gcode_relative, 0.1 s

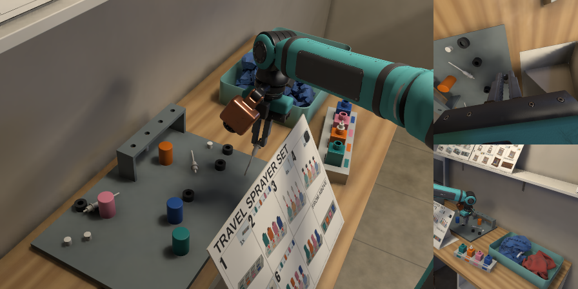R 538 -141 146, -4 15 -99, -97 -25 0, 12. Base. Camera 78 595 824, 48 -61 -63, -75 -65 5

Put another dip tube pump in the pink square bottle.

G91 G1 X-5.7 Y-24.4 Z4.2 A-5.4 B-0.8 C-1.3 S7.9
